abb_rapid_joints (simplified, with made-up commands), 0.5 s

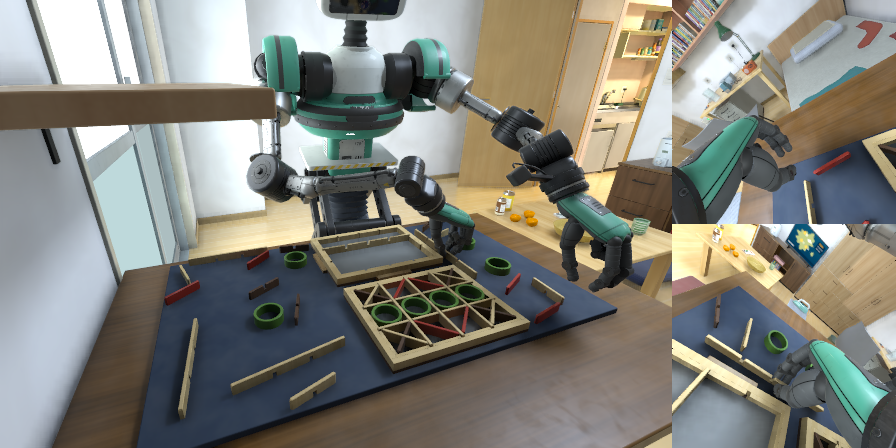R joints 45 10 -52 87 65 -72 -46, 430 111 31, -1 8 -100, -10 99 8, 2, tips 15 38 125, 24 55 126, 6 55 125, -10 40 66, -22 39 59. L joints 63 38 -60 83 28 -70 60, 658 223 83, 8 2 -100, -95 -30 -8, 19, tips 15 -30 124, 23 -63 125, 6 -64 125, -10 -40 66, -21 -39 59. Torso joints 233. Base. Camera 1014 -281 384, -89 21 -40, 23 97 -1
T_ROB_R: MoveAbsJ [45.3,10.5,-52.2,86.6,64.9,-72.1,-46.0], v10, fine, tool0;
T_ROB_R: g_MoveTo 2.4;
T_ROB_R: Set_thumb [14.9,37.8,124.9];
T_ROB_R: Set_index [23.9,55.2,125.6];
T_ROB_R: Set_middle [5.9,55.3,125.4];
T_ROB_R: Set_ring [-10.2,40.0,66.2];
T_ROB_R: Set_little [-21.7,38.7,59.4];
T_ROB_L: MoveAbsJ [63.3,37.8,-59.8,82.9,27.5,-69.6,60.0], v10, fine, tool0;
T_ROB_L: g_MoveTo 19.0;
T_ROB_L: Set_thumb [15.1,-29.6,124.5];
T_ROB_L: Set_index [23.5,-63.5,124.9];
T_ROB_L: Set_middle [5.9,-63.6,125.4];
T_ROB_L: Set_ring [-10.1,-40.4,65.7];
T_ROB_L: Set_little [-21.1,-39.1,59.4];
Set_torso [233.4];
Set_base [0.0,0.0,0.0];

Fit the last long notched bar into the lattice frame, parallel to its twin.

T_ROB_R: MoveAbsJ [45.8,10.5,-52.0,87.3,65.0,-72.8,-45.2], v20, fine, tool0;
T_ROB_R: g_MoveTo 0.0;
T_ROB_R: Set_thumb [17.0,58.2,116.4];
T_ROB_R: Set_index [21.7,46.8,122.5];
T_ROB_R: Set_middle [5.9,47.6,121.0];
T_ROB_R: Set_ring [-10.2,40.0,61.9];
T_ROB_R: Set_little [-20.6,39.9,56.0];
T_ROB_L: g_MoveTo 19.2;
T_ROB_L: Set_thumb [15.2,-29.6,124.4];
T_ROB_L: Set_index [24.0,-64.0,124.7];
T_ROB_L: Set_middle [5.8,-63.8,125.5];
T_ROB_L: Set_ring [-10.2,-40.6,65.5];
T_ROB_L: Set_little [-20.8,-39.1,59.3];
Set_base [-0.1,0.0,0.0];
